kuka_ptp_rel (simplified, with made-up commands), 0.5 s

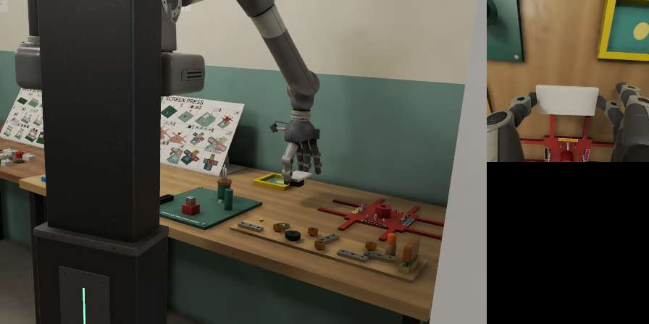R joints 6 69 -22 82 26 41 -42, 633 -219 892, 1 -1 -100, 97 -23 1, 104, tips 0 -66 176, 30 95 176, 0 61 178, -30 97 175. Torso joints 974. Base. Camera -848 -532 1267, 92 31 -22, 33 -94 5

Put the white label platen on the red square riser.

PTP_REL {A1 -3.57, A2 -12.57, A3 4.43, A4 23.71, A5 6.53, A6 -14.11, A7 0.42}
GRIP(88.6)
SET_ring({ring_x 0.0, ring_y -3.9, ring_z 1.2})
